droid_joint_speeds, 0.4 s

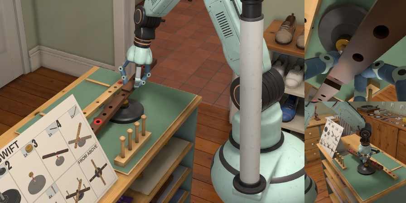R joints 18 21 111 24 43 142, 444 -83 974, 9 22 -97, -99 -2 -10, 24, tips 0 -31 147, 6 13 140, -6 13 141. Torso joints 291. Base. Camera -315 1208 1863, 39 -74 -54, -88 -48 2

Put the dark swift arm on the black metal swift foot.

[0.17, 0.17, -0.26, 0.14, 0.28, -0.22, 0.94, 0.000, 0.003, 0.000, 0.000, -0.003, 0.002, 0.000, 0.000, 0.000, 0.000, 0.000, 0.000, 0.000]
